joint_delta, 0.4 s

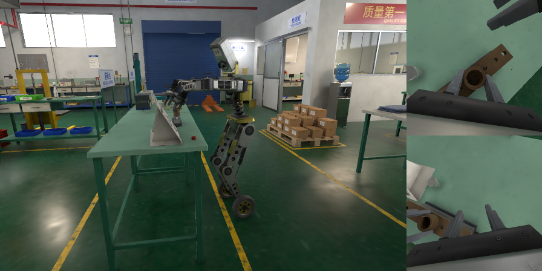R joints 88 59 -86 105 -104 61 24, 542 -223 152, 51 24 -83, 42 -91 0, 50. L joints 95 15 -100 92 -98 49 22, 487 -94 118, 28 -48 -83, -87 -50 0, 46. Torso joints 410. Base. Camera 883 1827 424, -30 -92 -26, -95 31 -2

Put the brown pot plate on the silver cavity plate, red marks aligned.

R498501489503493489505500 L493501494503487490507488 T507
